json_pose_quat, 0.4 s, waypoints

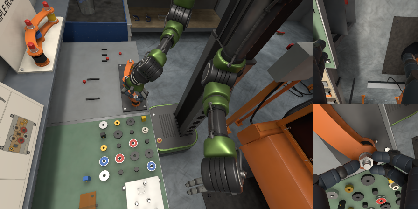R 363 96 64, -5 2 -100, -93 36 5, 15, tips 0 -17 128, 12 18 130, -12 12 131. L 161 541 130, 3 8 -100, -100 7 -2, 126, tips 0 75 145, 12 -74 147, -12 -74 147. Base. Camera 419 519 702, -21 -49 -84, -97 20 12
{"right": {"position": [0.363, 0.096, 0.064], "rotation": [0.015, 0.566, -0.824, -0.020], "gripper": 0.015, "thumb": [0.000, -0.017, 0.128], "index": [0.012, 0.018, 0.130], "middle": [-0.012, 0.012, 0.131]}, "left": {"position": [0.161, 0.541, 0.130], "rotation": [0.039, -0.680, 0.732, 0.021], "gripper": 0.126, "thumb": [0.000, 0.075, 0.145], "index": [0.012, -0.074, 0.147], "middle": [-0.012, -0.074, 0.147]}, "base": [0.000, 0.000, 0.000]}

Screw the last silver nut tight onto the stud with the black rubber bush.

{"right": {"position": [0.364, 0.095, 0.063], "rotation": [0.011, 0.389, -0.921, -0.023], "gripper": 0.000, "thumb": [0.000, -0.003, 0.120], "index": [0.012, 0.005, 0.124], "middle": [-0.012, 0.004, 0.124]}, "left": {"rotation": [0.038, -0.680, 0.732, 0.021]}, "base": [0.000, 0.000, -0.001]}
